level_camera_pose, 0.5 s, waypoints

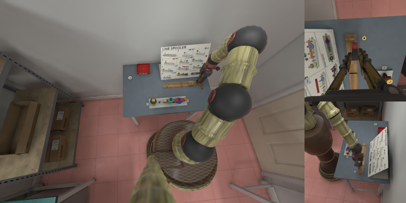R 421 939 562, -1 100 0, 8 0 -100, 23. Camera 1029, 0 93 36, 100 0 0
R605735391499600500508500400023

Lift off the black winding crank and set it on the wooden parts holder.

R610746395500600500508500400013
